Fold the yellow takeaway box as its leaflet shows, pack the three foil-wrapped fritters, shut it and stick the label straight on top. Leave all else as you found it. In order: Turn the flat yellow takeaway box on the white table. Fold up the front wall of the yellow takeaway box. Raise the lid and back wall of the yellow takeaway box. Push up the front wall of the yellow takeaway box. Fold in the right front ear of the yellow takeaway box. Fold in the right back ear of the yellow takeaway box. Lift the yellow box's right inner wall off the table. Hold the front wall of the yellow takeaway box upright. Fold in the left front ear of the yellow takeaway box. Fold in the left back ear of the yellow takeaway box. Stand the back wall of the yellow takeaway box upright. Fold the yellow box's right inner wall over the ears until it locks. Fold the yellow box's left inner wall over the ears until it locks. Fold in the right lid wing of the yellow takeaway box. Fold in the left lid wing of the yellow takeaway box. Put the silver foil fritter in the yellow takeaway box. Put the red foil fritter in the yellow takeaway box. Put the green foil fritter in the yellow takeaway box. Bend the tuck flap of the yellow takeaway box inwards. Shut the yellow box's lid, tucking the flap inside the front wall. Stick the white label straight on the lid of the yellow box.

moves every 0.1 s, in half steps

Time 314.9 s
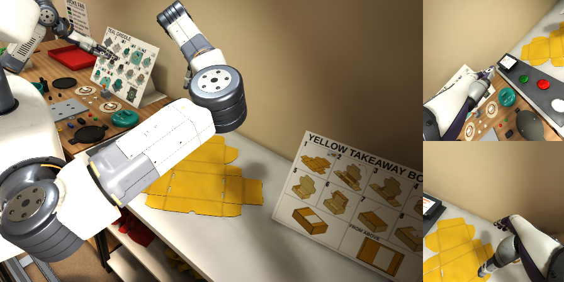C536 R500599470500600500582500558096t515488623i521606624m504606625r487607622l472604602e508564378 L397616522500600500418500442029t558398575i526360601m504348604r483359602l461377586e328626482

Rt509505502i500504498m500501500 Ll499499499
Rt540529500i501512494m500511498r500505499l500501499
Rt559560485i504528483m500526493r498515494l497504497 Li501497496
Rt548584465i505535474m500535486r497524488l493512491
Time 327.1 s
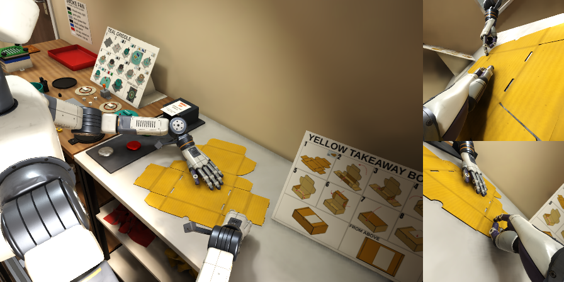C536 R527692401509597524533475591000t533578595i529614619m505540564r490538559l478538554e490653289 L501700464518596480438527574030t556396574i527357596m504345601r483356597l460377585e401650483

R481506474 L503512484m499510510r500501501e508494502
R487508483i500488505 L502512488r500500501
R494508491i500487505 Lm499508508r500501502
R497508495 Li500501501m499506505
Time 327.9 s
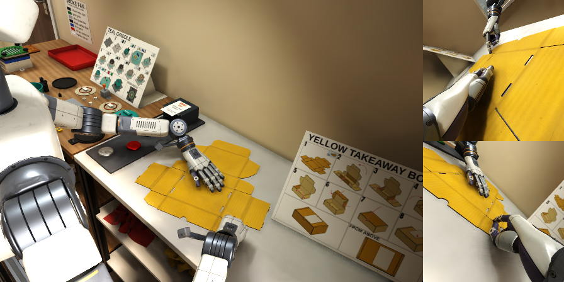C536 R524692397509597524533474591000t533578595i528610621m505540564r490538559l478538554e488651285 L502700462519596480438528574030t556396574i527357597m504346601r482356598l460377585e401650483

R486474497493502503500 L494486511
R461474500489504504500 L484486529
R436480505487508505500i501500500 L475496540i500499499r500499499
R417488505487510505500i500508498 L479510532m500504503
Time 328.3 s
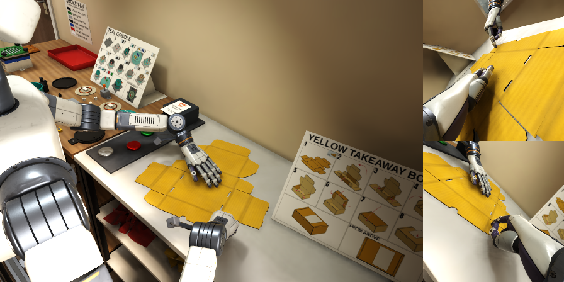C536 R514687397506598517538482591000t533578595i529600625m505540564r490538559l478538554e486653286 L498698467517597481438525574028t556396574i527357597m503350605r482356599l460377585e399648485

R417490505487510505500i500509497 L491518514m501503503r500499498
R420492504484510507500i500508497 L499516504m501502502r500499499
R422490504484510507500
R420490504486510507500
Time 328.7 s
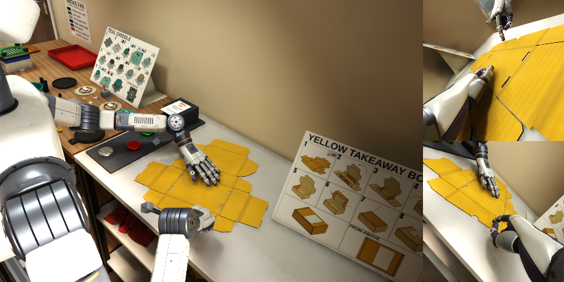C536 R497685397503600507545492589000t533578595i529609621m505540564r490538559l478538554e480660291 L498699469517597481438526574030t556396574i527356597m504346601r482355597l460377585e398648485

R422494504487510505500 Lm500505505
R438504503489508506500
R461516502491506504500 Lm500505506
R482522500
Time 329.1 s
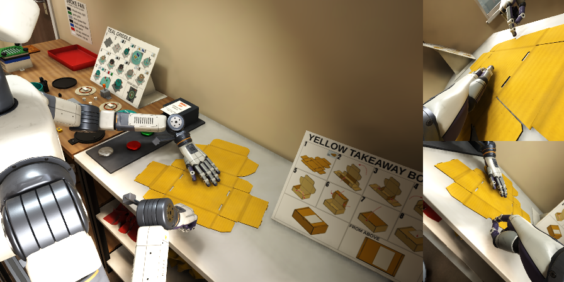C536 R486686397500600500550500587000t533578595i529610621m505540564r490538559l478538554e475666298 L498699469517597481438526574030t556396574i527356597m504346601r482355597l460377585e398648485

R491522502 L500506498
R491514506 L503506495m500506506
R484510509 L506506493
R479508514 L508508491m501506506
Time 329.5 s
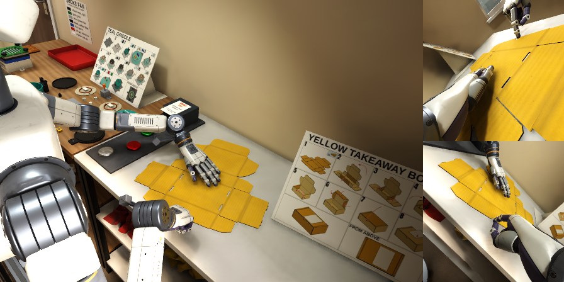C536 R484688399500600501550499587000t533578595i528611621m505540564r490538559l478538554e472668298 L498699468517597481438526574030t556396574i527356597m504347602r482355597l460377585e399648485

R480504516 L508508489
R478504516i501498501 L509508488
R478504516i502498501 L507506487
R480504518 L506506489
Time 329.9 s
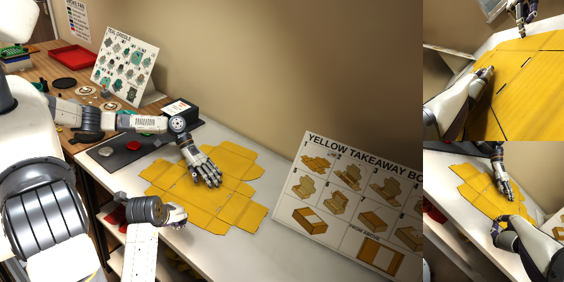C536 R479688402500600501550499586000t533578595i527611621m505540564r490538559l478538554e470670302 L500699466517597480438526574030t556396574i527356597m505347602r482355597l460377585e400649484

R479504520 L506508489
R481504521i503497501 L506508489
R481504521 L505506487
R483504521 L505506487m499505506
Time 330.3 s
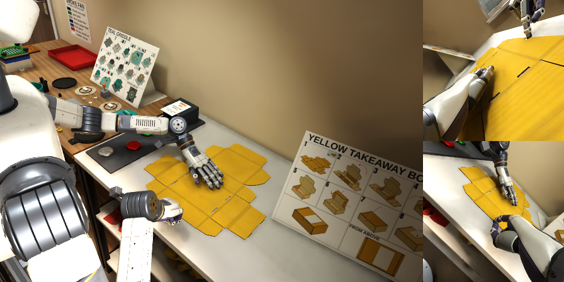C536 R476688406500600501551499586000t533578595i528610621m505540564r490538559l478538554e468672307 L501699464517597481438526574030t556396574i527356597m505347602r482355597l460377585e400649484

R483504523i503498501 L505508487
R483504523 L505508487
R485504521 L504506489
R491504514 L504506493
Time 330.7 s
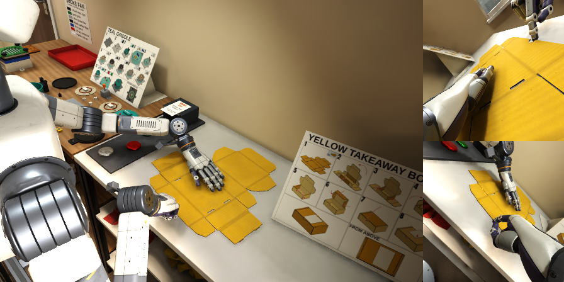C536 R473688410500600501550499586000t533578595i529609622m505540564r490538559l478538554e466674312 L502699462517597480438526574030t556396574i527356597m504346602r482355597l460377585e401649483

hold
R500506502
Ri502500499 Lm501506506
hold
hold
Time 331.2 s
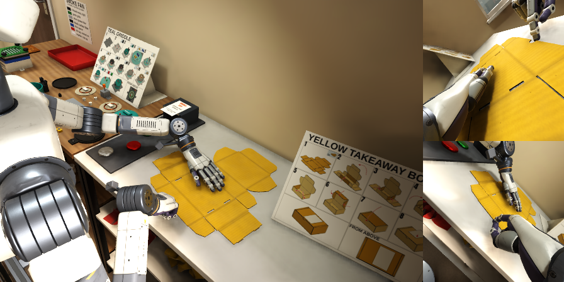C536 R472688410500600501550499586000t533578595i529609621m505540564r490538559l478538554e466675313 L502699462517597481438526574030t556396574i527356597m504347602r482355597l460377585e401649483

R507504495 L500510498
R512504490 Lm502506506
R516504493 L498510498
R512504500i499498501 Lm502506507
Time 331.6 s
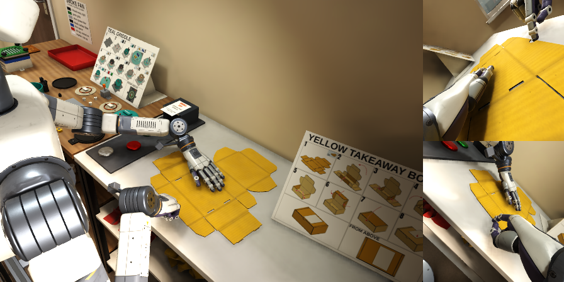C536 R474688409500600501550499587000t533578595i532610620m505540564r490538559l478538554e467674312 L502700462518596480438526574030t556396574i527356597m504346601r482355597l460377585e401649483

R505504505 L499510494
R497504505i498498502 L498510489
R493504505i498498501 L497508485
R493504505i498500501 L497508483m502507508
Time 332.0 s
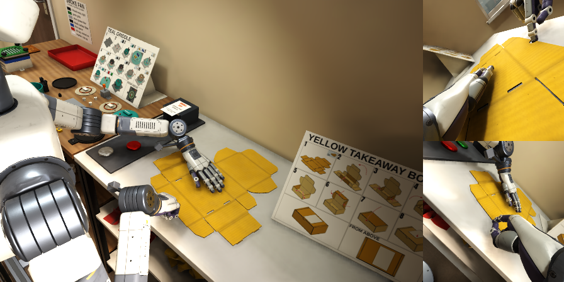C536 R473688410500600501550499587000t533578595i529608622m505540564r490538559l478538554e467674313 L501700461518596480437527573030t556396574i527356597m503346601r482355597l460377585e400650483

R491506504i499500500 L497508483
R491502502 L497510485m503507507
R495490495i501501500 Lm503505506
R502476482i502500500 Lm503506506
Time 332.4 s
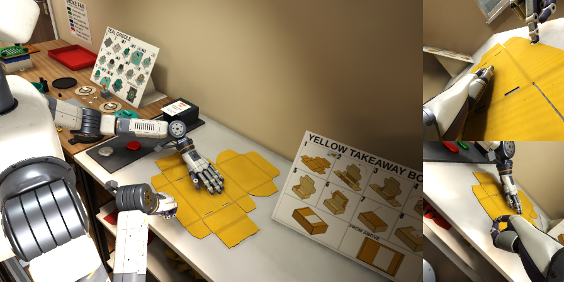C536 R472687409500600500550500587000t533578595i528610622m505540564r490538559l478538554e466675313 L501700459518596480437527573030t556396574i527356596m503345601r482355597l460377585e400650483

R511472455500500498500 L499514496m504506507r500500499
R518480434502500498500 L499518496m504506507r500500499
R513492448 Li500501501m504507507r500501500
Lm504507507
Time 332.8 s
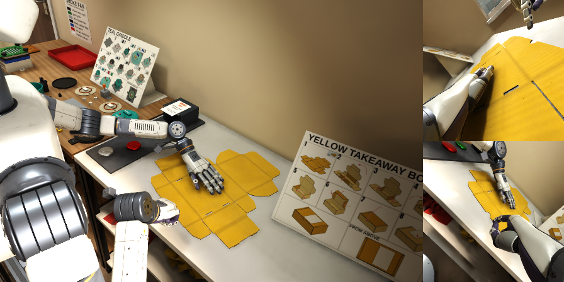C536 R474683399501600502550498587000t533578595i529609622m505540564r490538559l478538554e467671303 L501700459518596480437527573031t556396574i527355595m504345600r482354596l460377585e400651482

Li500502502m504508508r500500501
Li500502502m503509509r500499500
R502500500 Lm503510510r500501501
Li499503503r500502503
